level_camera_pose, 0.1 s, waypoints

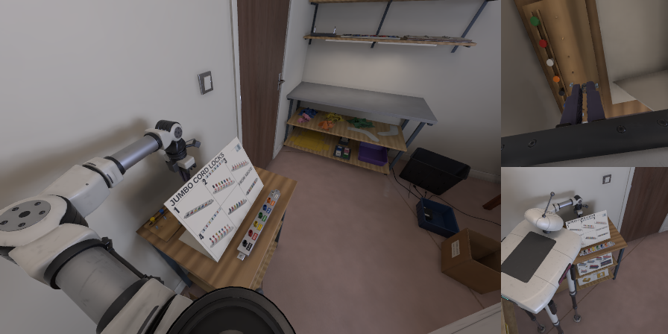R -266 503 492, 0 100 0, 88 0 -47, 8. Base. Camera 675, 0 66 75, 100 0 0
R433626373500600500588500453008 B500500500

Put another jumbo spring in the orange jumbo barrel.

R440603377500600499588500453000
